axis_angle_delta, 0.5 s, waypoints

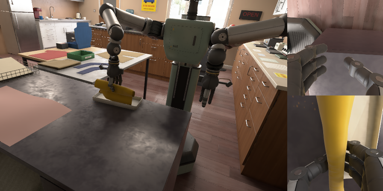R 507 -292 115, -1 0 -100, -99 -13 1, 7, tips 0 -11 143, 23 15 146, 0 14 146, -23 14 146. L 447 218 150, -2 1 -100, 100 -1 -2, 30, tips 0 25 145, 23 -23 147, 0 -23 146, -23 -23 147. Base. Camera 1266 226 527, -83 -35 -44, -42 90 8

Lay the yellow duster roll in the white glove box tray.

right position: -4.2 -0.5 -4.5; rotation: -0.05 1.00 -0.02 2.2; gripper: 0.0; thumb: 0.0 1.7 -0.9; index: 0.0 -1.1 -0.4; middle: 0.0 -1.1 -0.4; ring: 0.0 -1.0 -0.4
left position: 0.0 0.0 0.0; rotation: -0.99 -0.15 0.07 0.1; gripper: 3.0; thumb: 0.0 0.0 0.0; index: 0.0 0.0 0.0; middle: 0.0 0.0 0.0; ring: 0.0 0.0 0.0
base: 0.0 0.0 0.0
